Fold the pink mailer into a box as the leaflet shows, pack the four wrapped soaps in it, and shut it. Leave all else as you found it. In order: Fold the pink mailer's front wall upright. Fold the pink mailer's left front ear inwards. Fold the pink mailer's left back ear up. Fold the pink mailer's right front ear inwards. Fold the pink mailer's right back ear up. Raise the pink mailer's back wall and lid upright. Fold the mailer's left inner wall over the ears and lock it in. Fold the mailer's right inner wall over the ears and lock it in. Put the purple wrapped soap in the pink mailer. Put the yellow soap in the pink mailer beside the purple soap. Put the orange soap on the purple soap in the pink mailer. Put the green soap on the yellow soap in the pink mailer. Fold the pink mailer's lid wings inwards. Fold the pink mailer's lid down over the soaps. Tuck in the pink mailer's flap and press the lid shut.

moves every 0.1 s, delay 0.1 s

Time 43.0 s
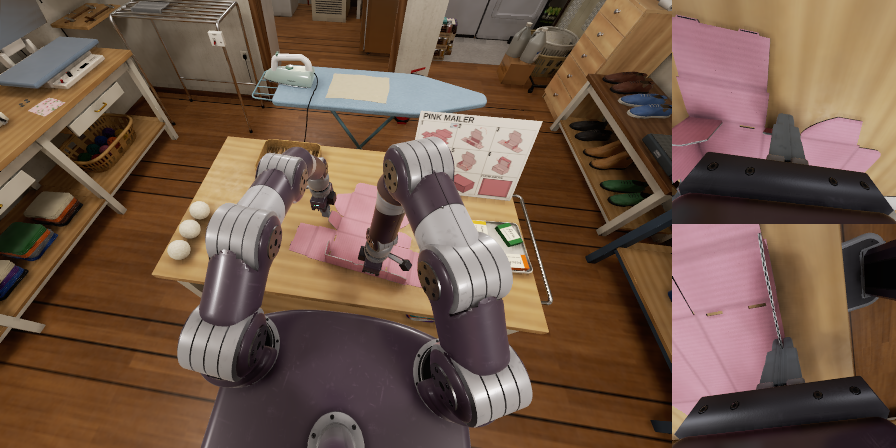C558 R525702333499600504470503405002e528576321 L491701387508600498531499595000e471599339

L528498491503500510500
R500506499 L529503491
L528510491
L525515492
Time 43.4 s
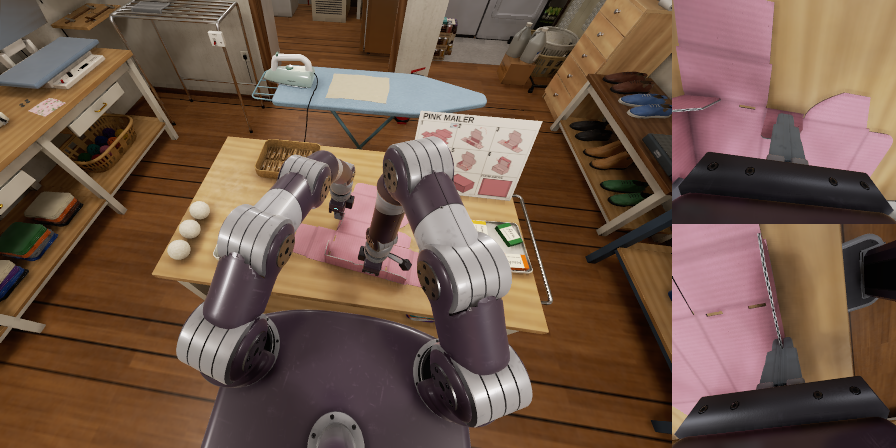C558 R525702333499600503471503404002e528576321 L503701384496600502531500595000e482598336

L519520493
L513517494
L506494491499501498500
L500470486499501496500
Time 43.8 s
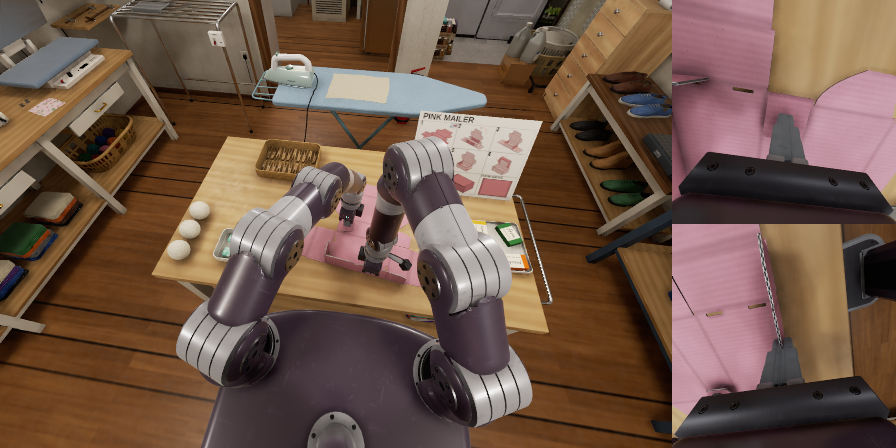C558 R525702333498600503471503404002e528575321 L510708380496600501531500595000e487605334

L494462474
L490468462
L488478456
L488486455499500500510
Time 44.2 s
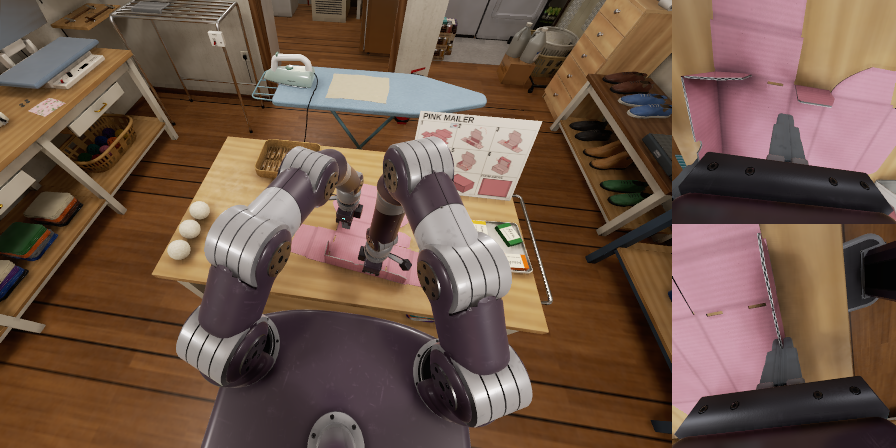C558 R525703333498600504471503404002e528576322 L507694369500600501532499595000e485587329

L488493455499500500508
L487499457499500500517
L485503461
L485506466
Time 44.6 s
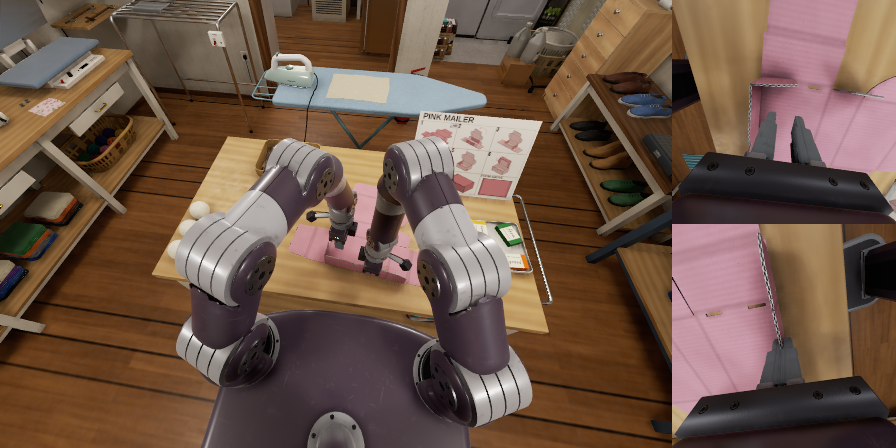C558 R525703333498600504471503404002e528576322 L501692351500600501532499595024e483576320

L490516479
L496524491
L499518499
L499518499499500500496
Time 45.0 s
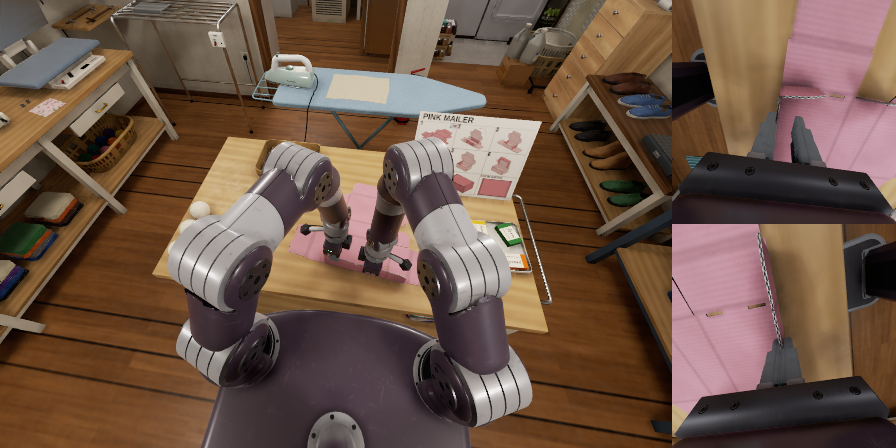C557 R525703334498600505472504404002e528576323 L498696345500600501532499595024e483576320

hold
L501501501
L501499500
L501499500501500500500
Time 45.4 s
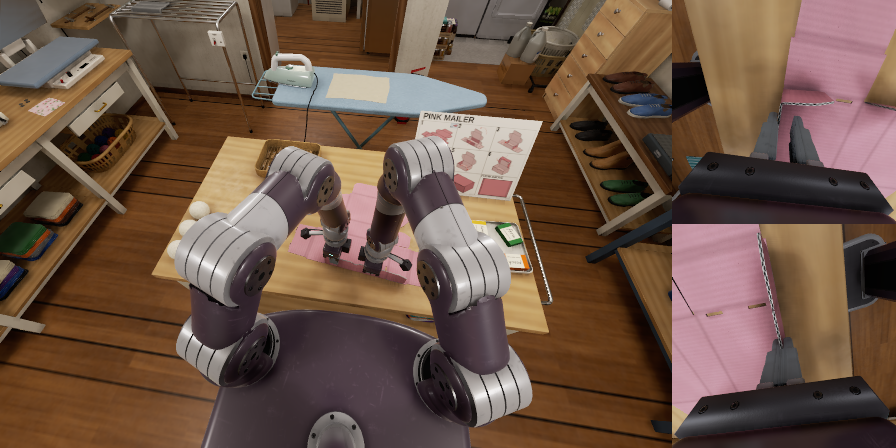C558 R525702333498600504471503404002e528575322 L498700343500600500532500595020e483579320

hold
L500499500500500500480
L500499500
hold
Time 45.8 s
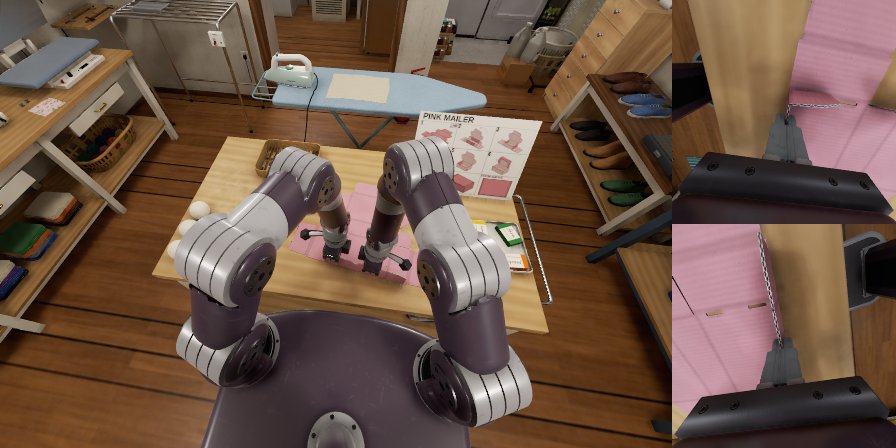C558 R525703334498600504470503405002e528576322 L497701343500600500532500595003e483579320

hold
hold
hold
R500505497500497500518 L501500502
R501501496500497500514 L501501501
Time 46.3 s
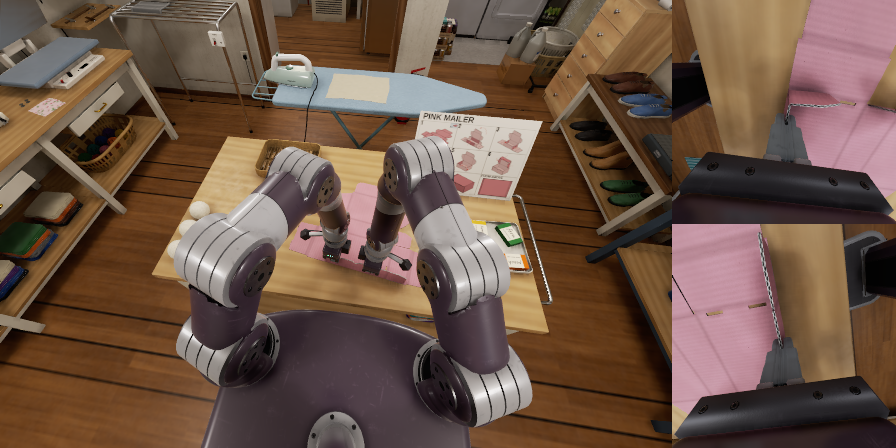C558 R525703334498600504469503405002e528576322 L497701343500600500532500595003e483579320

R507486494 L500503499
R516469490500499500492 L499504497
R530472482499500499500
R542486475497501499492
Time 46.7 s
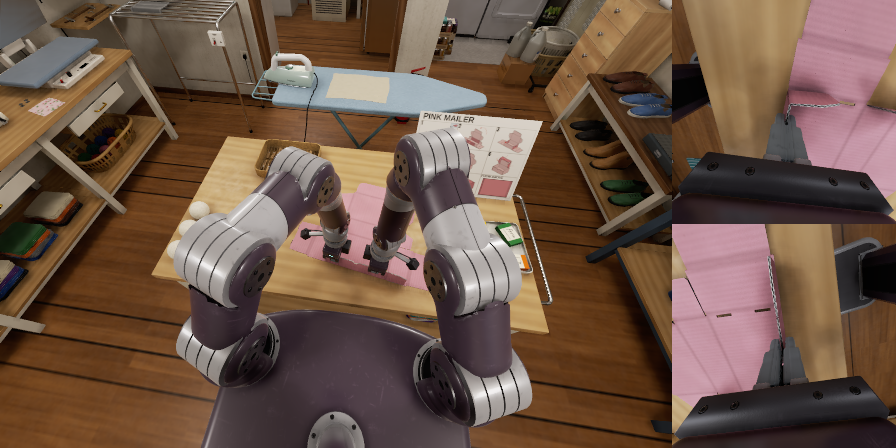C558 R530695330498600504471503404007e531570319 L498701343500600501533499594002e483579319

R541502478497501499500
R534513485498501498500
R524518502 L499504498
R515518518
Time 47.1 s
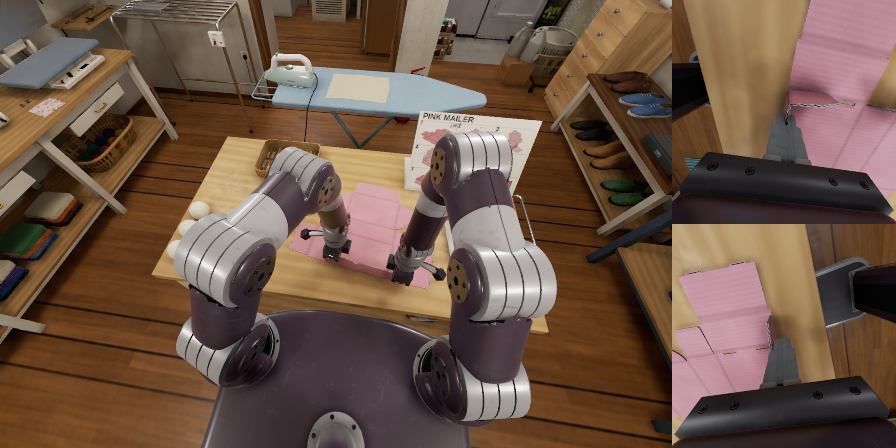C558 R545698322499600501470500405000e544569317 L497701343500600501532499595002e483579319

R506511527
R499503531500500500500
R489500530
R479499527
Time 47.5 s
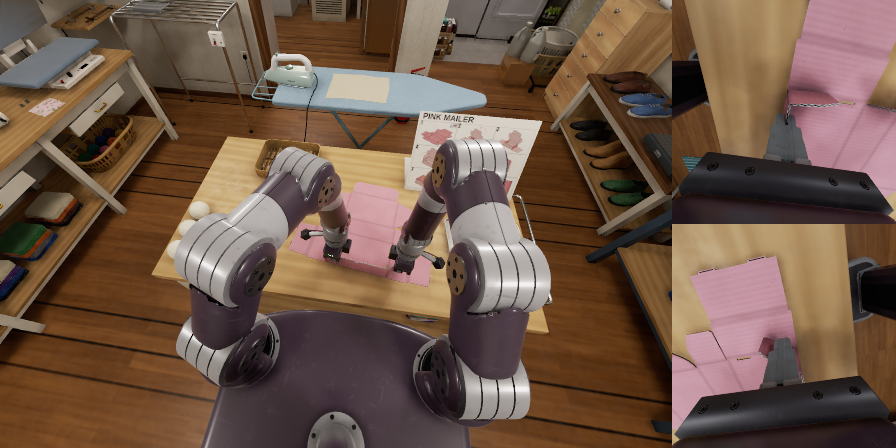C558 R547702334500600500470500405000e547575321 L497701343500600501530499595002e483579319

R472499519
R468499509
R468499497
R471496489
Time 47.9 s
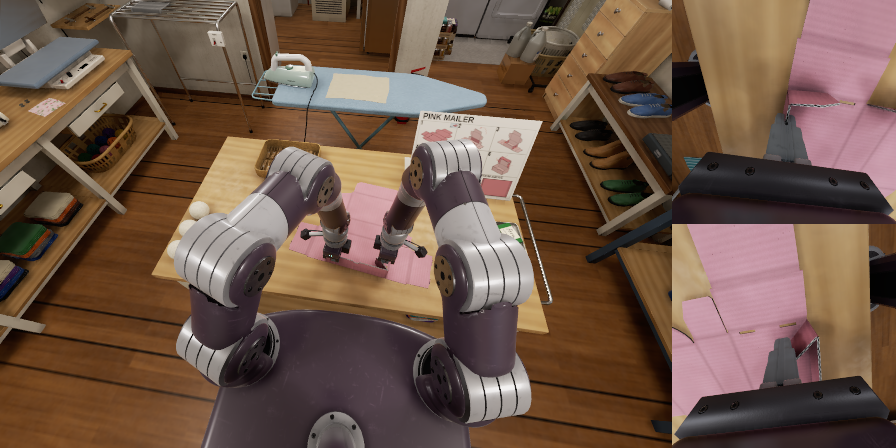C558 R537702341500600500470500405000e539577322 L497701343500600501531499595002e483579319

R485483494
R502471504
R521477513
R535491519
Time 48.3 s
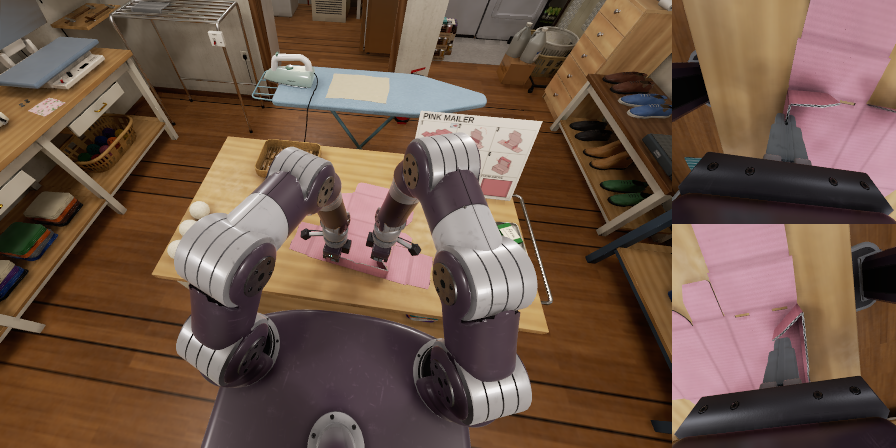C558 R532694340500600501470501405000e535571318 L498701343500600501532499595002e483579320

R542501523 L499503498
R544505524 L499502498
R542510522 L498501498499500499500
R540514521 L498500498499500498500
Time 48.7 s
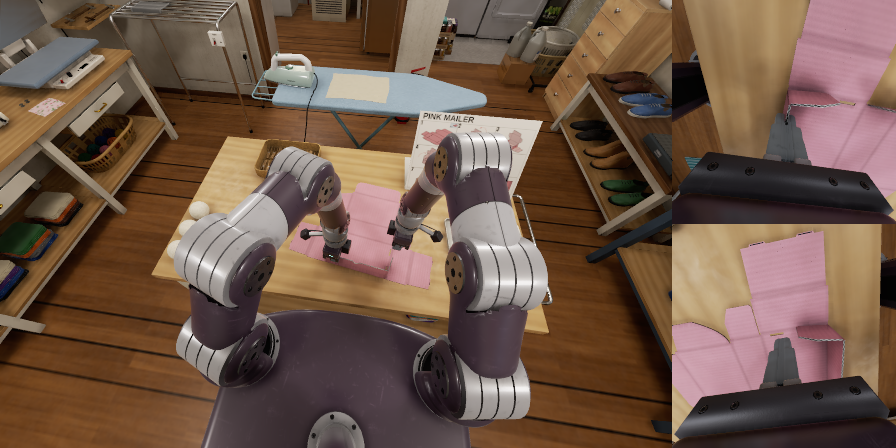C558 R549695349499600500470500405000e547572320 L497701343500600500532500595002e483579319

R539518520 L498499498
R537521519 L498499498499499499500
R531519516
R523515512 L500499499500500499500
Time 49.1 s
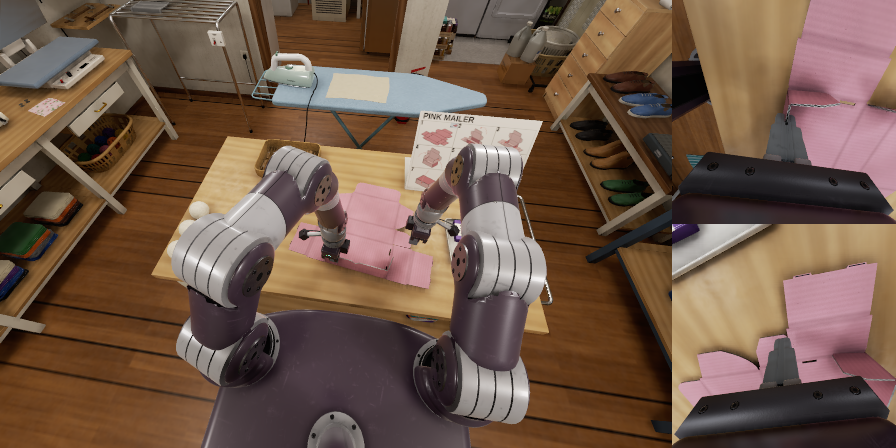C558 R565703358499600500470499405000e558582324 L497700342502600500532500595002e482579319

R514509507
R507504502
hold
R500500499
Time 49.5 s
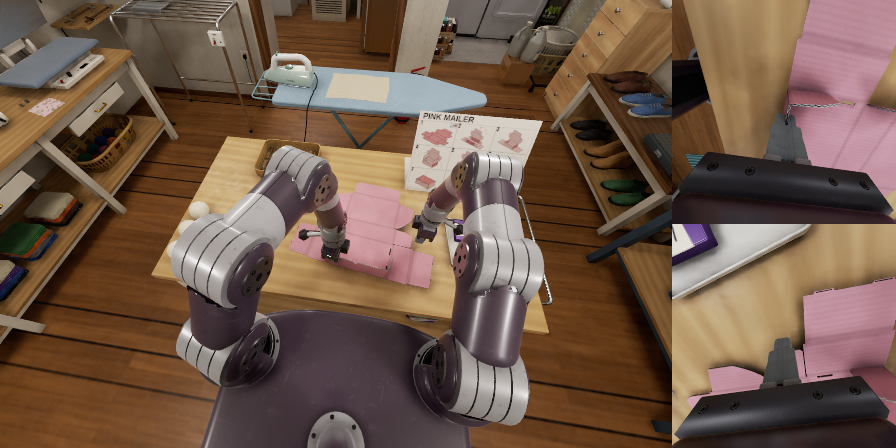C558 R570706360499600500470500405000e563587326 L497700342502600500532499595002e481579319

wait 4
R499499499 L499500499
R498499498 L498500499
hold
R499499499
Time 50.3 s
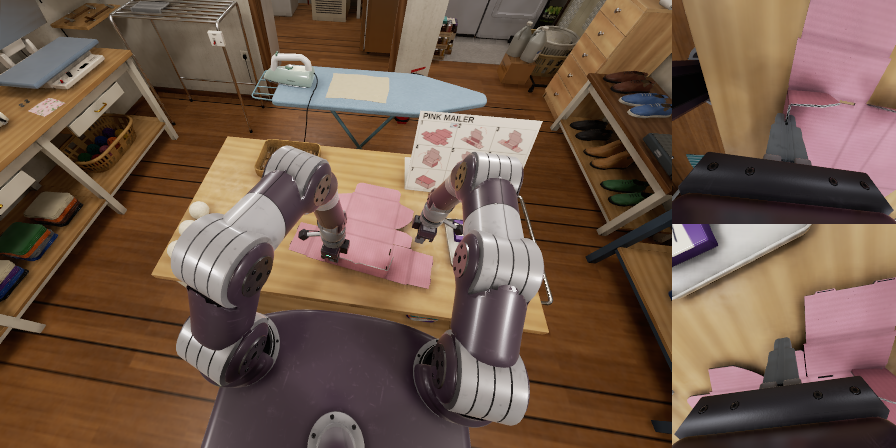C558 R570706360499600500470500405000e562588326 L497700342503600500532499595002e481579319

hold
hold
R498509498500501499500
R497518498
R496517499500501500500
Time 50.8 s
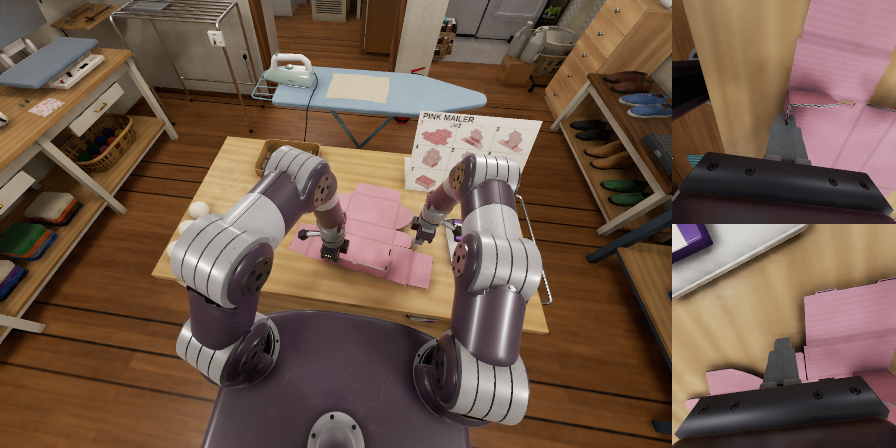C558 R570708360500600500469500405000e562589327 L497700342503600500532499595002e481579319

R496510500
R494504501
R493500501
R493498503 L500501499
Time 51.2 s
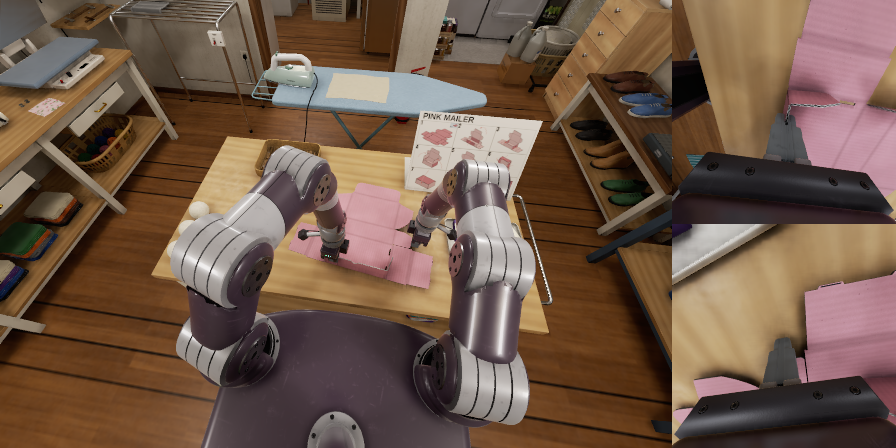C558 R568713360500600500468500405000e561594328 L496700342502600500532499595002e481579319

R492498503 L501501499500500500500
R492499504501500502500 L502502499
R493499504501500505500 L503502500499502499500
R493498503502500508500 L503503500
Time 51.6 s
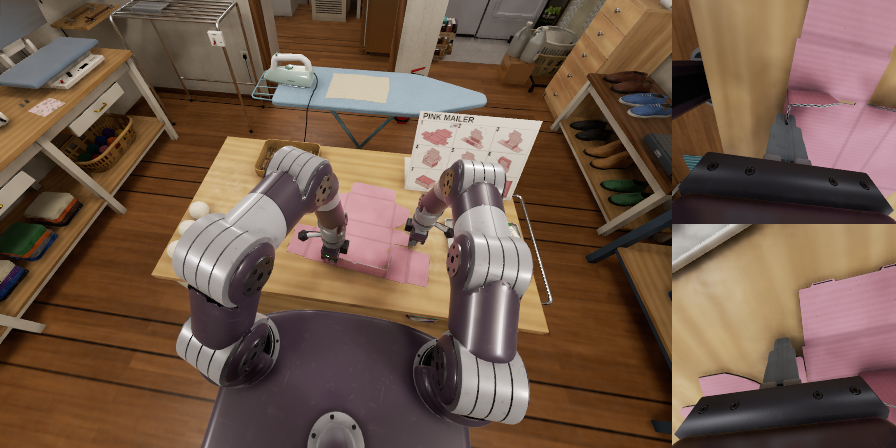C558 R566713363499600501468501405000e560594328 L496701342500600500529500596002e482579319

R494498502503500510500 L504504500
R494497501504500512500 L504505500501504500500
R495496501504499512500 L504506500
R495494501503499510500
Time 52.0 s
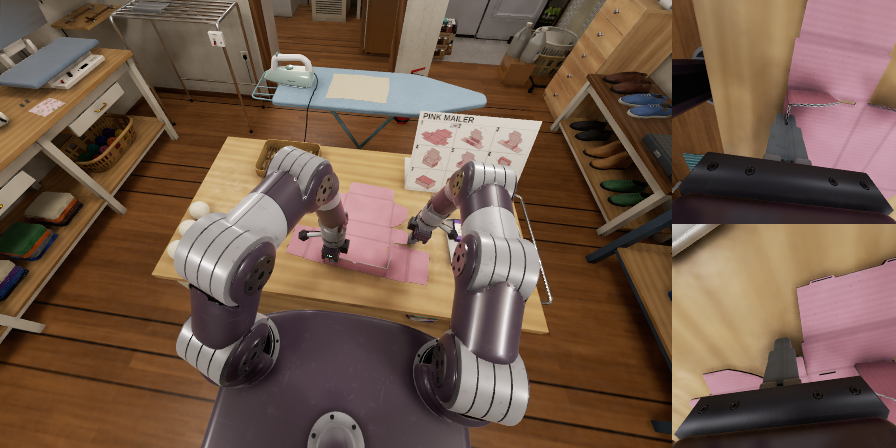C558 R565712364485599506468501405000e565594328 L496701342500600499528501596003e482579320

R495493501502500508500
R494489501500500503500
R493484501499500496500
R490480500497500490500e478481497 Le502505502
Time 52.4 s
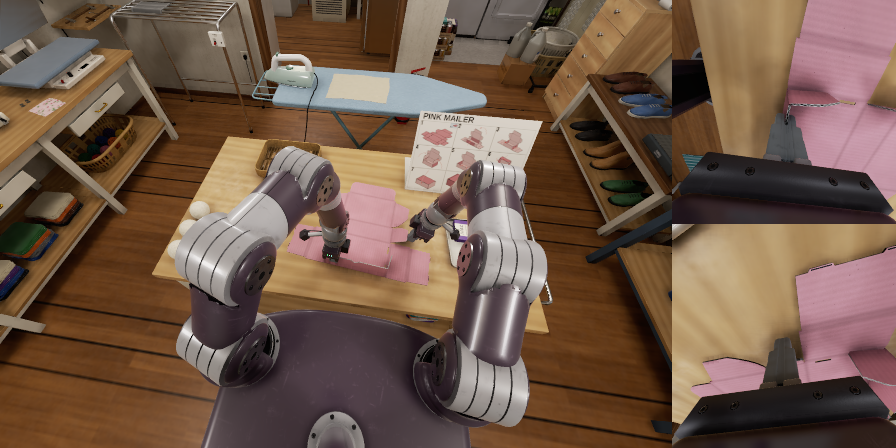C558 R564708365478597507468500405000e567592326 L497701343499600499529501596003e483580320

R486479500495500486500
R482484501495500485500
R478490504496500485500
R474497506497500490500
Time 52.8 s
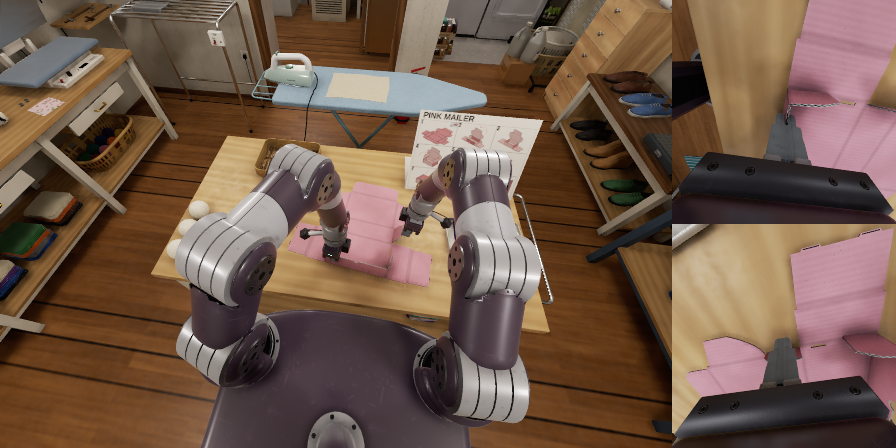C558 R557700365498600501468500405000e556584326 L497700343500600500530500595002e483578320

R472502507
R473510507
R475515508
R480519506
